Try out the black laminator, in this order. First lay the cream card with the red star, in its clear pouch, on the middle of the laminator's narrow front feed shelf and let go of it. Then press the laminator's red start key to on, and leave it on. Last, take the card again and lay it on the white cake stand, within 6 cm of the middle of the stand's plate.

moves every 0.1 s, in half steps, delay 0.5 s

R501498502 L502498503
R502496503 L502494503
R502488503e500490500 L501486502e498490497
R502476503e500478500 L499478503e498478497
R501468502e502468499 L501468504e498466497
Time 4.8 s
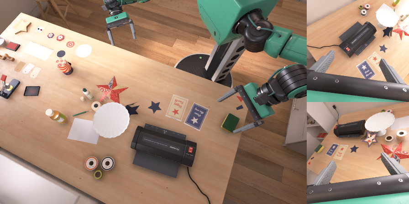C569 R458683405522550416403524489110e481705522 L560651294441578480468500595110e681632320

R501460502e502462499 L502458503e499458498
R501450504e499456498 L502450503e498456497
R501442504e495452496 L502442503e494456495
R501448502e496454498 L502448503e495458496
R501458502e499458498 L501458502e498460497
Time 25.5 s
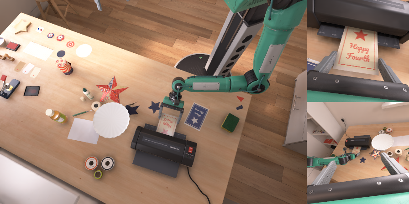C569 R458628405522550417404524489110e481651522 L515746314477567430405501531099e619695350

L498500489
L498500489
L498498489
L500500493498500501500
L501504497494500502500
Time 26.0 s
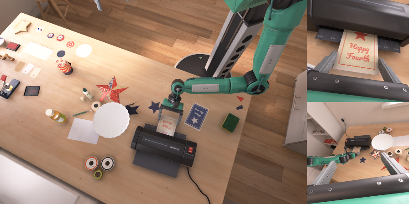C569 R458628405522550417404524489110e481651522 L514746311477567430405500531099e618695348

L500508500491500504500
L501506502492500503500
hold
hold
L501498502500500500511
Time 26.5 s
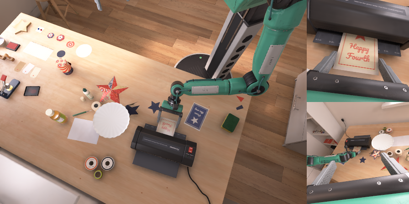C569 R458628405522550417404524489110e481651522 L513747309477566428405500531099e617695348

hold
hold
L502486499
L502470499498500501494
L507454495496500501500
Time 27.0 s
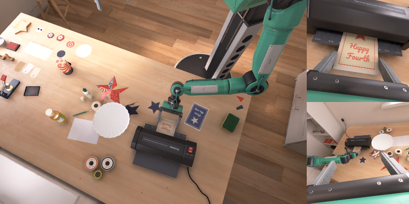C569 R458628405522550417404524489110e481651522 L513748309476563426405500531101e617695349

L512440492494500502469
L525440476
L540450456498500501460
L549456445500498500468
L553460442502500499460
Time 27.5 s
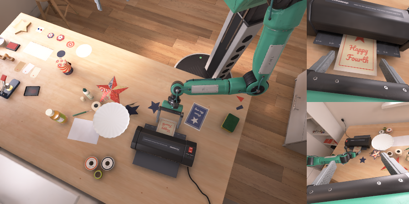C569 R458628405522550417404524489110e481651522 L513744309476562426405500531104e619694347

L554462441502500499469
L553464440500500500480
L549472437e542466469
L543486432
L538500431
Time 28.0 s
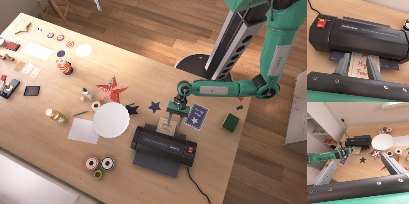C569 R458628405522550417404524489110e481651522 L522730299476561424405500530031e629688338

L532508430
L525510441497500499500
L518508459
L511504478
hold
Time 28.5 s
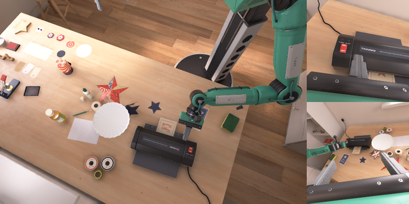C569 R458628405522550417404524489110e481651522 L535723280476561425405500531000e641678328

hold
L501496502
hold
hold
L499496503
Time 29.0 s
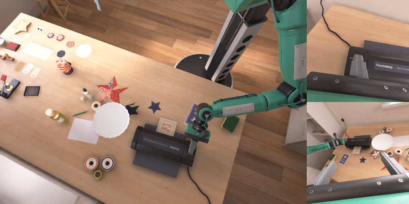C569 R458628405522550417404524489110e481651522 L539726268476561424405500531000e643674325

hold
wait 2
L502500503
L502504506
L501506509
L503506508
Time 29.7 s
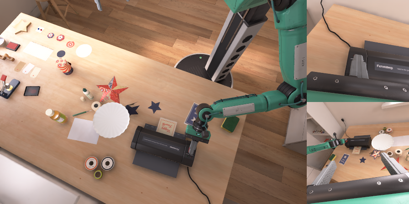C569 R458628405522550417404524489110e481650522 L539726268476560424405500531000e643674325

L503508505
L502510503
L502514503
L502516503
L502498503500500500500
hold
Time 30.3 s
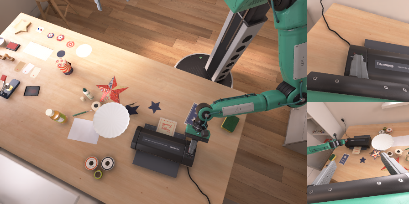C569 R458628405522550417404524489110e481650522 L539728269476560424405500531000e643675326

hold
hold
hold
hold
L502484503502500499500
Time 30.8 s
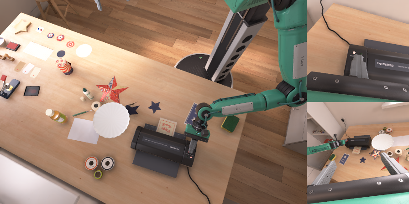C569 R458629405522550417404524489110e481651522 L539728269475559423405500531000e643676326

L501466502502500499510
L492452496501500502508
L482450491500498500516
L459462479502500499500
L443478469502500499528
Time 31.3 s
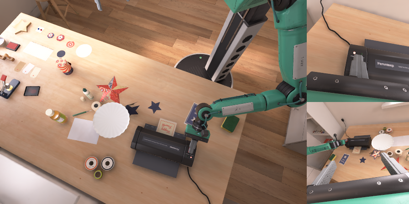C569 R458628405522550417404524489110e481651522 L539727270476560424405500531000e643675325

L434486463502500499500
L432488464503500501520e424514491
L432486464e423512494
L432486464502500499520e421508491
L432486464e418504490
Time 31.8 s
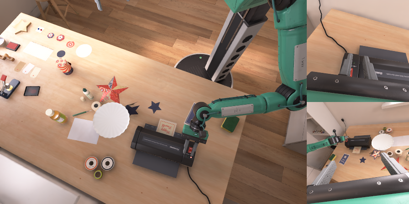C569 R458628405522551417403524489110e481650522 L531717265476561425405500530045e636673320

L435486465503502501517e421498494
L436486466e422494495
L440486468502500499508e425492496
L454490476
L470492484
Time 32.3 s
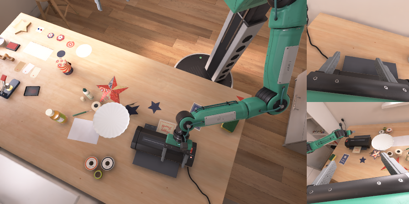C569 R458628405522551417403524489110e481651522 L512714254477563426405501530085e615676318

L485494493
hold
hold
hold
hold
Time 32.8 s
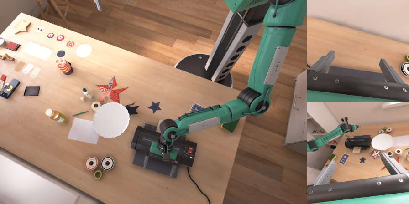C569 R458629405522551417404524489110e481650522 L497712246477564427405501530110e598674317

hold
hold
hold
L495512503504500499500
L489530502511500498500
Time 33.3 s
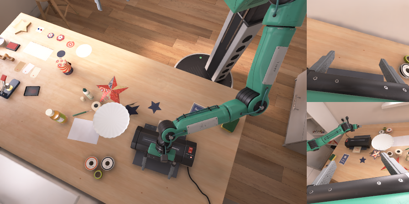C569 R458628405522550417404524489110e481650522 L497712246477564427405500530110e598674317

L484548501514500495500
L483560500515500494500
L485564496512500497500
L490564490
L495564486
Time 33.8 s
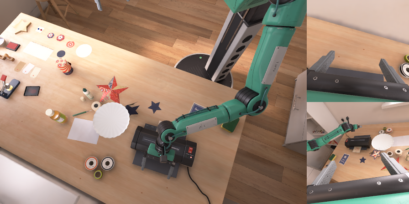C569 R458628405522550417403524489110e481650522 L495717246478568430405500530110e595674317

L497560485
L498548489
L498532494
L499514498
L501502502
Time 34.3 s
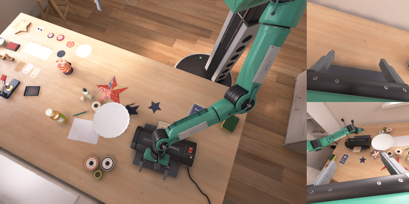C569 R458628405522550417404524489110e481650522 L492734243480573435405500530110e584674321

hold
hold
hold
hold
hold
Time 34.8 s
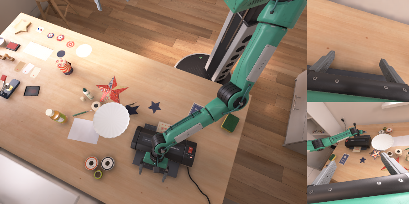C569 R458628405522550417404524489110e481650522 L491742242480573435405500530110e579673322

hold
hold
hold
hold
hold
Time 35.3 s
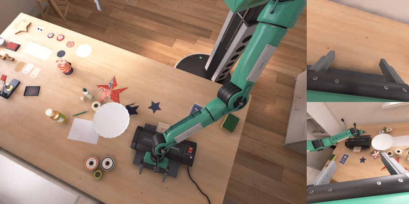C569 R458628405522550417404524489110e481650522 L491742242480573435405500530110e579673322

hold
hold
hold
hold
hold
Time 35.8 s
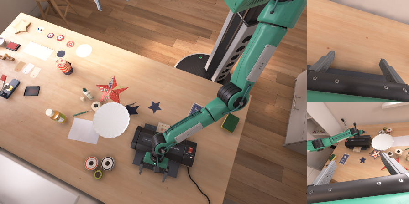C569 R458628405522550417404524489110e481650522 L491742242480573435405500530110e579673322

hold
hold
hold
hold
hold
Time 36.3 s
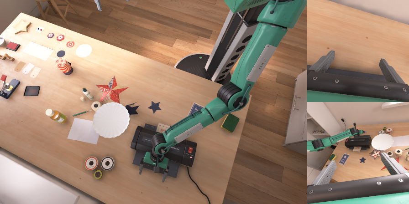C569 R458628405522550417404524489110e481650522 L491742242480573435405500530110e579673322

hold
hold
hold
hold
hold
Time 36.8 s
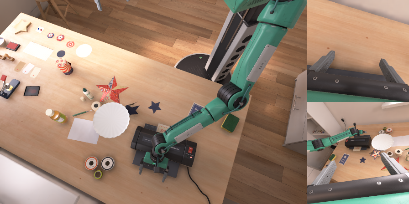C569 R458628405522550417404524489110e481650522 L491742242480573435405500530110e579673322

hold
hold
hold
hold
hold
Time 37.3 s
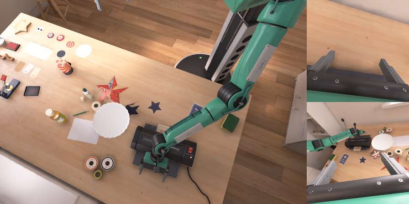C569 R458628405522550417404524489110e481650522 L491742242480573435405500530110e579673322

hold
hold
hold
hold
hold
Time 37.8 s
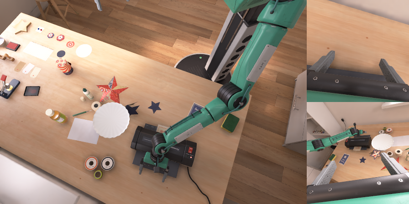C569 R458628405522550417404524489110e481650522 L491742242480573435405500530110e579673322

hold
hold
hold
hold
hold
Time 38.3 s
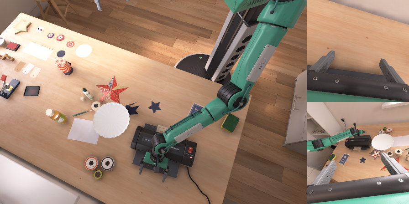C569 R458628405522550417404524489110e481650522 L491742242480573435405500530110e579673322

hold
hold
hold
hold
hold
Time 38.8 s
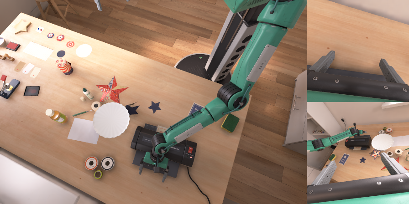C569 R458628405522550417404524489110e481650522 L491742242480573435405500530110e579673322

hold
hold
hold
hold
hold
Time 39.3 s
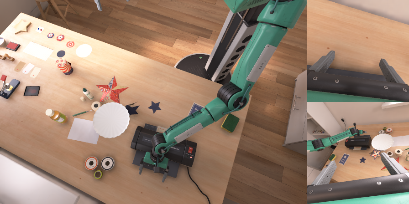C569 R458628405522550417404524489110e481650522 L491742242480573435405500530110e579673322

hold
hold
hold
hold
hold
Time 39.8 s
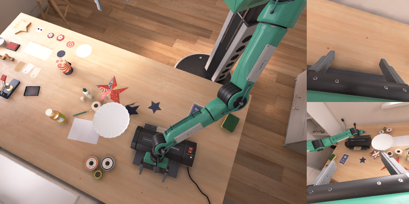C569 R458628405522550417404524489110e481650522 L491742242480573435405500530110e579673322

hold
hold
hold
hold
hold
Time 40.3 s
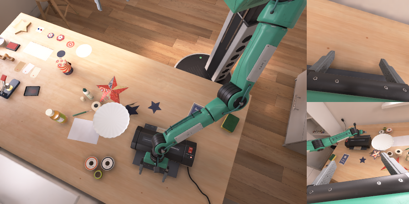C569 R458628405522550417404524489110e481650522 L491742242480573435405500530110e579673322

hold
hold
hold
hold
hold
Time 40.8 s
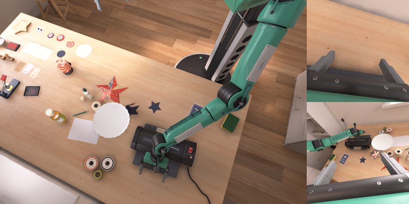C569 R458628405522550417404524489110e481650522 L491742242480573435405500530110e579673322

hold
hold
hold
hold
hold
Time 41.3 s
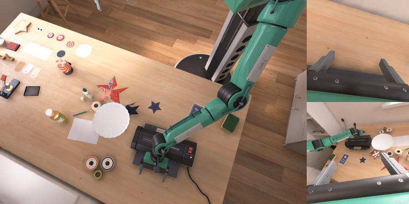C569 R458628405522550417404524489110e481650522 L491742242480573435405500530110e579673322

hold
hold
hold
hold
hold
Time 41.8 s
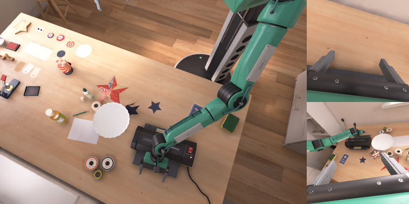C569 R458628405522550417404524489110e481650522 L491742242480573435405500530110e579673322

hold
hold
hold
hold
hold
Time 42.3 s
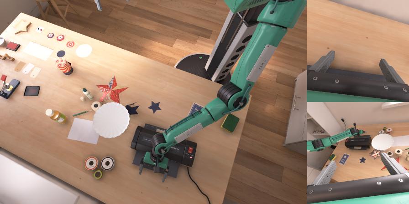C569 R458628405522550417404524489110e481650522 L491742242480573435405500530110e579673322

hold
hold
hold
hold
hold
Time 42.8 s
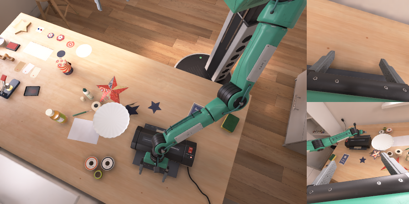C569 R458628405522550417404524489110e481650522 L491742242480573435405500530110e579673322

hold
hold
hold
hold
hold
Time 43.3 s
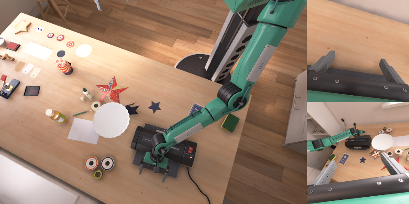C569 R458628405522550417404524489110e481650522 L491742242480573435405500530110e579673322

hold
hold
hold
hold
hold
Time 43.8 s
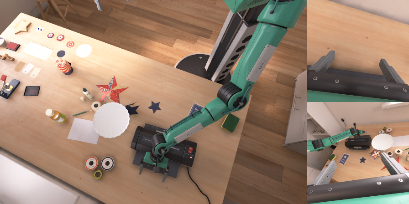C569 R458628405522550417404524489110e481650522 L491742242480573435405500530110e579673322

hold
hold
hold
hold
hold
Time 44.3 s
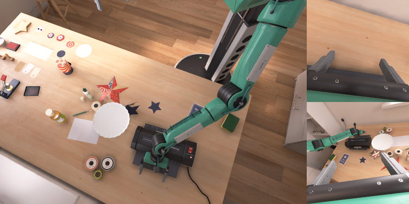C569 R458628405522550417404524489110e481650522 L491742242480573435405500530110e579673322

hold
hold
hold
hold
hold
